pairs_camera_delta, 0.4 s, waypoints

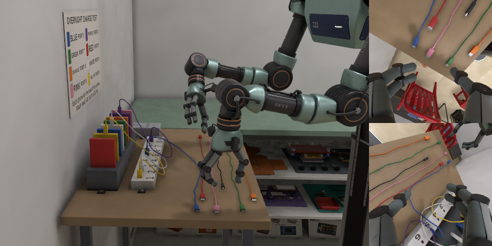R 45 2 1384, 2 90 -43, -48 -37 -79, 69, tips 0 -48 146, 12 39 147, -12 36 147. L 103 153 1085, -6 95 29, 88 -9 46, 65, tips 0 48 145, 12 -33 135, -12 -34 135. Base. Camera 1398, 1 -96 -27

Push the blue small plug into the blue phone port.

R: position x=-24 y=-7 z=-9 rotation rx=-1.7 ry=-0.8 rz=-0.7 grip=-32 thumb thumb_x=+0 thumb_y=+16 thumb_z=+0 index index_x=+0 index_y=-20 index_z=+0 middle middle_x=+0 middle_y=-15 middle_z=+0 | L: position x=-28 y=+10 z=+8 rotation rx=-0.8 ry=+3.7 rz=-0.1 grip=-33 thumb thumb_x=+0 thumb_y=-19 thumb_z=-16 index index_x=+0 index_y=+14 index_z=-4 middle middle_x=+0 middle_y=+13 middle_z=-4 | base forward=+0 left=+0 turn_left=+0.0
